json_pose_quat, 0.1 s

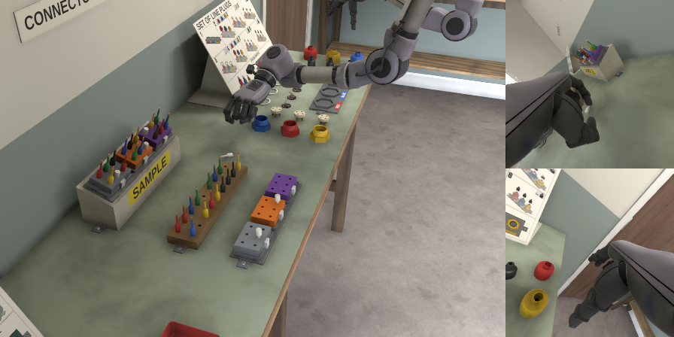R 514 -233 142, 23 0 -97, 97 -10 23, 96, tips 15 -12 123, 26 105 124, 5 106 125, -16 106 122, -40 102 103. L 449 502 52, 3 37 -93, -3 -93 -37, 11, tips 15 -28 108, 23 -65 110, 5 -44 74, -11 -40 66, -27 -38 59. Base. Camera -345 1537 786, 48 -67 -56, -81 -58 0
{"right": {"position": [0.514, -0.233, 0.142], "rotation": [0.077, 0.735, 0.668, 0.086], "gripper": 0.096, "thumb": [0.015, -0.012, 0.123], "index": [0.026, 0.105, 0.124], "middle": [0.005, 0.106, 0.125], "ring": [-0.016, 0.106, 0.122], "little": [-0.040, 0.102, 0.103]}, "left": {"position": [0.449, 0.502, 0.052], "rotation": [0.187, -0.982, 0.018, -0.012], "gripper": 0.011, "thumb": [0.015, -0.028, 0.108], "index": [0.023, -0.065, 0.110], "middle": [0.005, -0.044, 0.074], "ring": [-0.011, -0.040, 0.066], "little": [-0.027, -0.038, 0.059]}, "base": [0.000, 0.000, 0.000]}

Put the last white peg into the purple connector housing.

{"left": {"position": [0.447, 0.516, 0.048], "rotation": [0.157, -0.981, -0.091, -0.069], "index": [0.022, -0.065, 0.110], "ring": [-0.012, -0.040, 0.066], "little": [-0.027, -0.038, 0.060]}}
